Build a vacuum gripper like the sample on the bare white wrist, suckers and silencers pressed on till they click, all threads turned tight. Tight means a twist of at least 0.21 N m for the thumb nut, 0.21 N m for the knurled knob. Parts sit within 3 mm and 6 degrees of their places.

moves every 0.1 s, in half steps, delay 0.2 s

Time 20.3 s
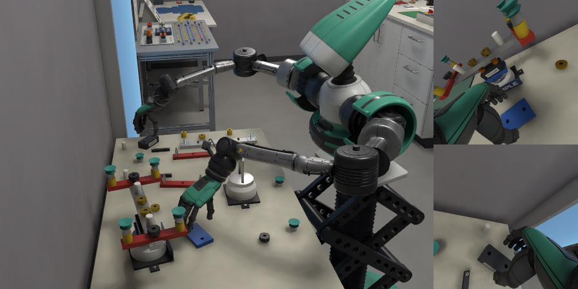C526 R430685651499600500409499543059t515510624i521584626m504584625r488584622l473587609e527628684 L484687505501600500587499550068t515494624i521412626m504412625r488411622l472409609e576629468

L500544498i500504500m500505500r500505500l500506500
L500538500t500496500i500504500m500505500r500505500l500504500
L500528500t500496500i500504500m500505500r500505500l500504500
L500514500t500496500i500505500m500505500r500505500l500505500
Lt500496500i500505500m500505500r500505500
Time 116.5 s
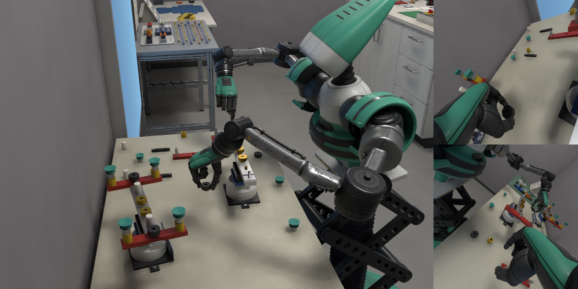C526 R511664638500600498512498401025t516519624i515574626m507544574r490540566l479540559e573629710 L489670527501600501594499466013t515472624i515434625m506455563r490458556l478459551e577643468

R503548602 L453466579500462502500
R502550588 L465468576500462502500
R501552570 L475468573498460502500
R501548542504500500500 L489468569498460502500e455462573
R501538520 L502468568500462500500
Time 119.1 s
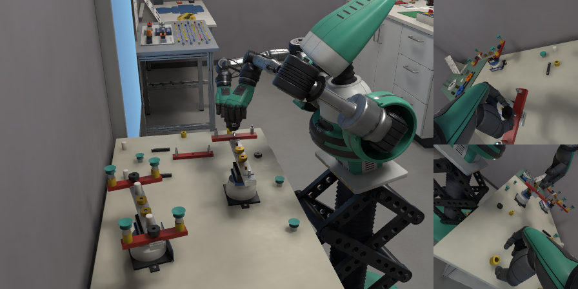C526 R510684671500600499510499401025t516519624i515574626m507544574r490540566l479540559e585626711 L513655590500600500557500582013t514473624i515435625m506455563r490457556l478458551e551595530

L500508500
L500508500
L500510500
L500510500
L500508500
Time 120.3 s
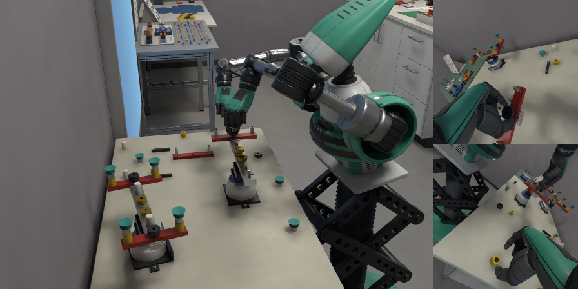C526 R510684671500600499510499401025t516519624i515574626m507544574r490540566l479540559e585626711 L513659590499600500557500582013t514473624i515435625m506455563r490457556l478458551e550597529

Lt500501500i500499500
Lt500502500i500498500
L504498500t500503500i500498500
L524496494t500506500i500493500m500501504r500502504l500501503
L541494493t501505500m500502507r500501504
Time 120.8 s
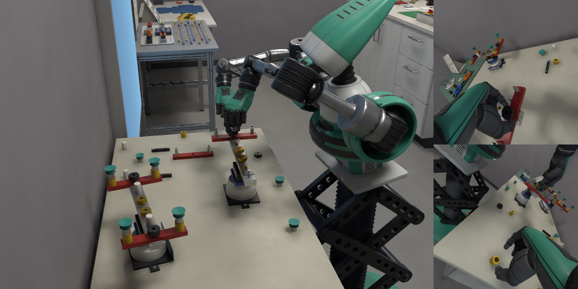C526 R510684671500600499510499401025t516519624i515574626m507544574r490540566l479540559e585626711 L513659590500600500557500582017t514476624i515432625m506455563r490457556l478458551e550597529

L519496509t501503500m500502507r500502507l501502506
L486498533i500499500m500500506r500500504l500501503
L476502555m500499505r500500503l501502503
L492502562500500498500i501504500r500500502l501501503
L533502548i502511500
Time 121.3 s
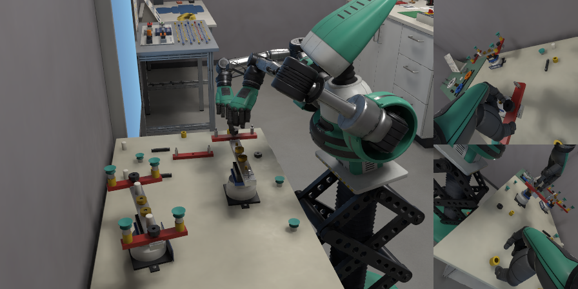C526 R511684670500600499510499401025t516519624i515574626m507544574r490540566l479540559e585626711 L515658593500600500557500582027t515481624i513420626m506457571r490459563l478460556e550597531

L567500520i502516499r500500502e509488513
R506498500 L558500470500500500500i499518498r500500502l500500501
L523498427i497511498r500501501
L471498446i499499500r500501501
L442502494i499495501
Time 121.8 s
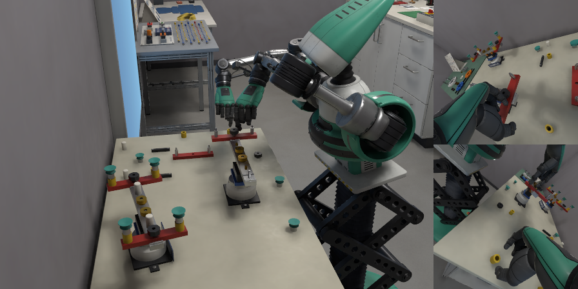C526 R511685671500600499510499401025t516519624i515574626m507544574r490540566l479540559e585626711 L522658597500600500557500582023t515481624i516430625m506456574r490459566l479461559e550596537

L451502541i499494501
L480502565i501499501
L531502554i502508500
L569500521i501514500e509488513
L558500466i499516499
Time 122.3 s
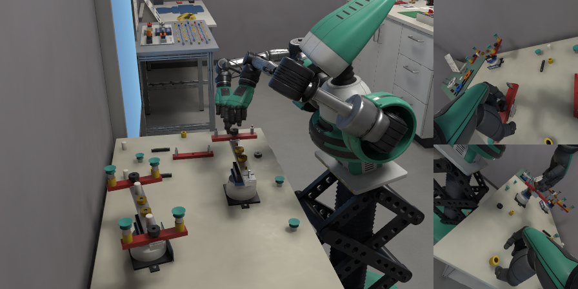C526 R510685670500600499510499401025t516519624i515574626m507544574r490540566l479540559e585626710 L514658599501600500556500583030t515481624i515414626m506456574r490460566l479461559e549598537

L517498427i498507499
L469500448i499500500
L442502496i499497500
L453502543i500496500
L484500565
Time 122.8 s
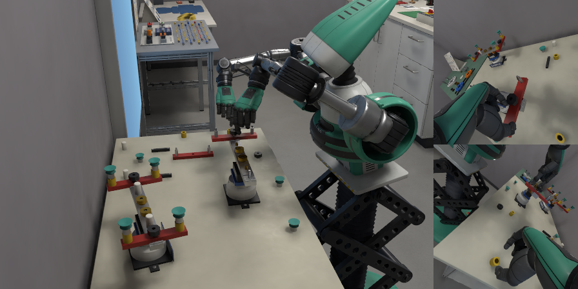C526 R511684670499600499510499401025t516519624i515574626m507544574r490540566l479540559e585626711 L519659591501600501557499582023t515481624i514429625m506456574r490460566l479461559e550597530

L535500552i502508500
L569500521i501513499e509486511
L556500466i499515499
L517496427i498505499
L469500448i499499500
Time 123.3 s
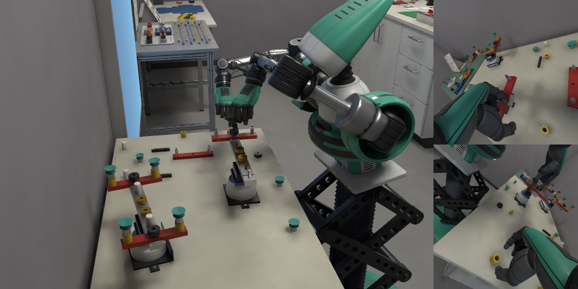C526 R510685671500600499510499401025t516519624i515574626m507544574r490540566l479540559e585626711 L521659601501600500557500582025t515481624i516426625m506456574r490460566l479461559e550598539

L442502498i499497500
L453502543i500497501
L484500565
L535500552
L569500521i501513499e509488511
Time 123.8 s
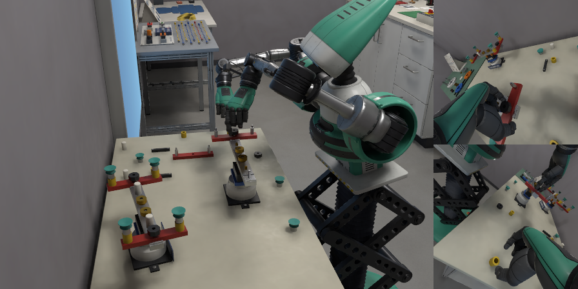C526 R510684670500600499510499401025t516519624i515574626m507544574r490540566l479540559e585626710 L514659595501600500556500583029t515481624i514416626m506456574r490460566l479461559e549598534

L556500466i499513499
L517498427i498504499
L469500448i499499500
L444502498i499497500
L455500543
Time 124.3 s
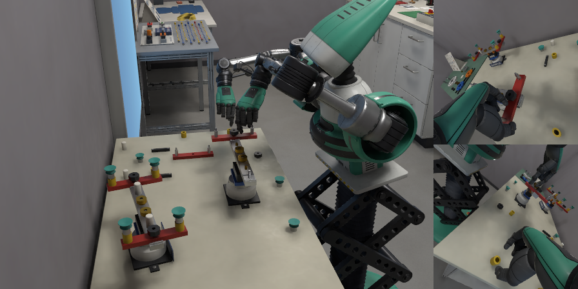C526 R511684671499600499510499401025t516519624i515574626m507544574r490540566l479540559e585626711 L522659592500600500557500582023t515481624i516429625m506456574r490460566l479461559e550597532

L484498563
L533500552
L569500523i501514500e507490512
L560500468i499516499e504484466
L521498427i498507499e502484434
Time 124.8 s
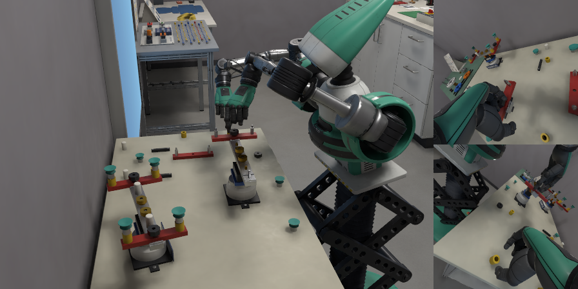C526 R510685671500600499510499401025t516519624i515574626m507544574r490540566l479540559e585627710 L516659601500600500557500582029t515481624i519418626m506456574r490460566l479461559e549599538

L469500448i499499500e499496458
L440500496i499496500e496508504
L442500536e493516540
L455500549
L471500518i502506500
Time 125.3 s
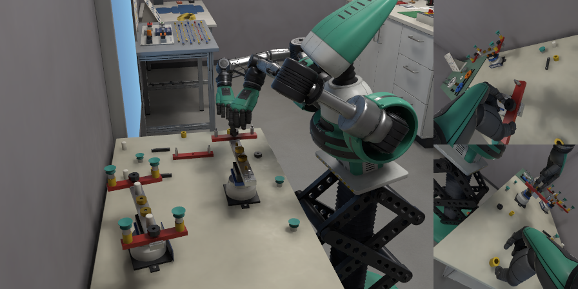C526 R511684670500600499510500401025t516519624i515574626m507544574r490540566l479540559e585626710 L515659592501600500556499583027t515481624i513422625m507456574r490460566l479461559e550597531

L484500473
L505498454
L522498463
L521498483
L510498497
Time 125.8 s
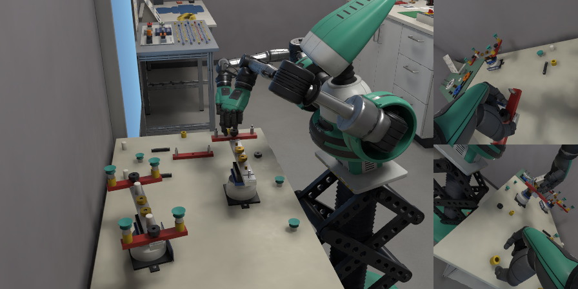C526 R511684670500600499510499401025t516519624i515574626m507544574r490540566l479540559e585626711 L511659591501600500557499582025t515481624i515426625m506456574r490460566l479461559e548599532

hold
hold
Lt501498500i500502500
L500498498t501496500i500505500
Lt500496500
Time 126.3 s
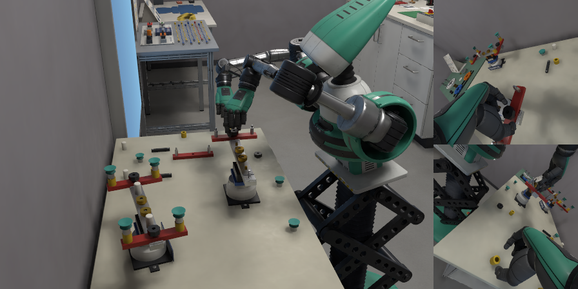C526 R510685671500600499510499401025t516519624i515574626m507544574r490540566l479540559e585626711 L513659590501600500557500582025t515481624i515426625m506456574r490460566l479461559e549598529

Lt500496500i500505500
L500500500t500496500i500505500
Lt500496500i500505500
Lt500496500i500505500
L500500500500502500500t500498500i499500500
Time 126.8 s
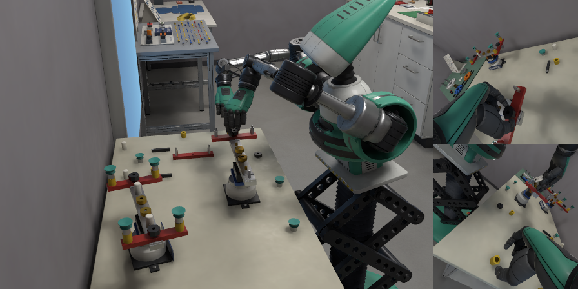C526 R510685671500600499510499401025t516519624i515574626m507544574r490540566l479540559e585626711 L513659590501600500557500582015t515475624i515433625m506456574r490460566l479461559e549598529

L500500500500510500500t501487497i502513496m500500499r500500499l500499499
L500500500500520500500t502474491i504526490m500500497r500500497l500500498
L500500500500526500500t503465485i506535483l501500497
L500498500500526500500i507534484m500500497r500500497l501499497
L500498500500526500500t503465485i507535483m500500497r500500497l501499497e505492478
L500498500500528502500t502466485m500500497r500500497
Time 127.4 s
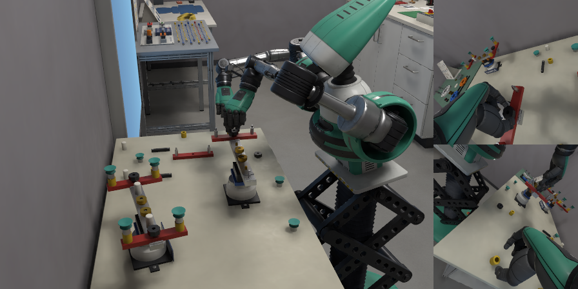C526 R511685671500600499510499401025t516519624i515574626m507544574r490540566l479540559e585626711 L513659589501600500566500575011t516472624i515436625m507456572r490460564l479461557e549598527

L500498500500528502500m500500497r500500497l500500498
L500498500500526500500
L500498500500526500500m500500497r500499497l500500498
L500498500500528500500
L500498500502528500500t500466485m500500497l500499498
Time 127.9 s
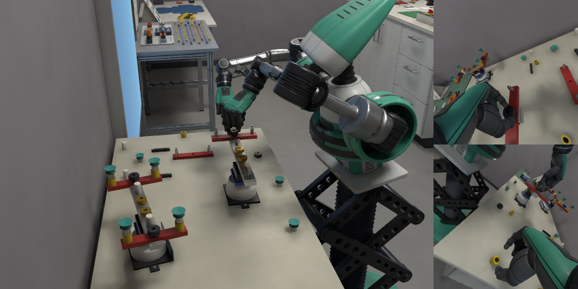C526 R511684671500600499510499401025t516519624i515574626m507544574r490540566l479540559e585626711 L513659589500600500582500557011t518472624i515436625m507456567r491460560l479460554e550597521

L500498500502526500500r499499498
L500498500500526500500
L500498502500526500500t498466485m500499499r499499499l500499499
L500498502500520500500
L500498502500514500500
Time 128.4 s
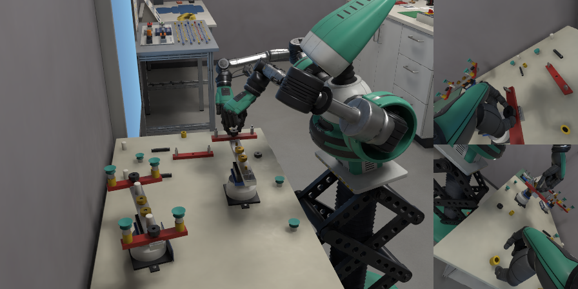C526 R510684671500600499510499401025t516519624i515574626m507544574r490540566l479540559e585626711 L513659589500600500593500536011t519472624i515436625m507456564r490458556l479459551e551598515

L500498502500512500500
L500498502500510500500
L500498502500510500500e505496492
L500498502500510500500t496466485r500499500
L500498502500510500500
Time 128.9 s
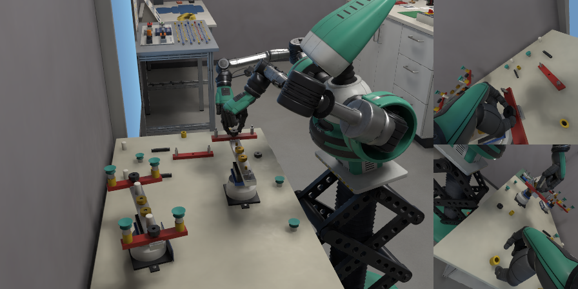C526 R511684671500600499510499401025t516519624i515574626m507544574r490540566l479540559e585626711 L513659589501600500597500524011t519472624i515435625m507455563r490458556l478458551e551599511

L500498502502510500500
L500498502502510500500
L500498502500510500500
L500500500500498500500
Lt495466485
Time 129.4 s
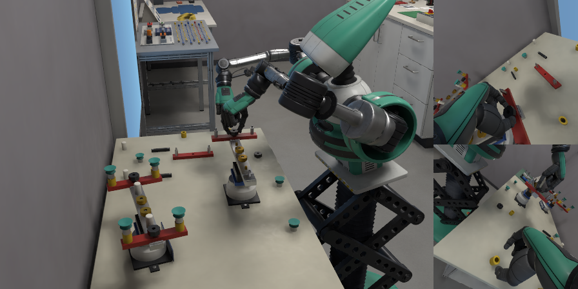C526 R511684671500600499510499401025t516519624i515574626m507544574r490540566l479540559e585626711 L513659589501600500599499517011t519472624i515435625m507455563r490457556l478458551e552600509

hold
hold
hold
L500498500500510500500
L500498500500518500500t494466485i507536482
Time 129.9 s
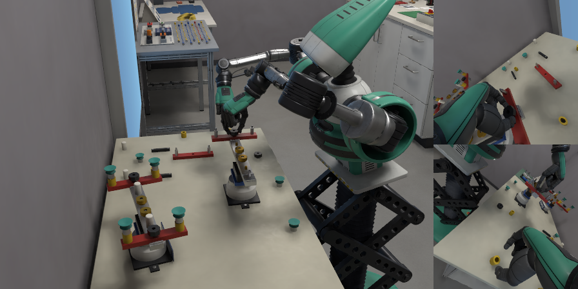C526 R511684671500600499510499401025t516519624i515574626m507544574r490540566l479540559e585626711 L513659589501600500598499518011t518472624i515435625m507455563r490457556l478458551e552600509

L500500500500522500500
L500500500500496500500
hold
hold
L500498498500502500500
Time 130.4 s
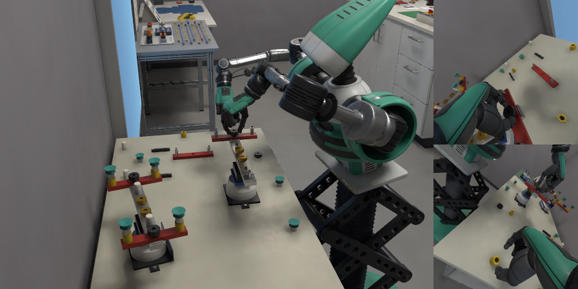C526 R511684671500600499510499401025t516519624i515574626m507544574r490540566l479540559e585626711 L513659589501600500599499515011t518472624i515435625m507455563r490457556l478458551e552600508

hold
L500500498500504500500
L500500498500510500500
L500498498500516500500
L500498498500516500500t494466485
